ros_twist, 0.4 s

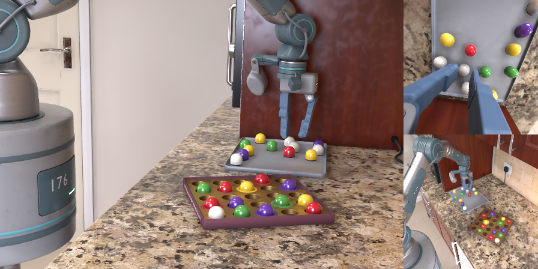R 568 383 50, -1 -1 -100, -100 6 1, 27. Camera 727 -976 361, -26 94 -23, 96 27 2

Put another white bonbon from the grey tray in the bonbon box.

twist: {linear: {x: 0.006, y: 0.004, z: -0.053}, angular: {x: 0.00, y: 0.00, z: 0.00}}
gripper: {position: 0.027}
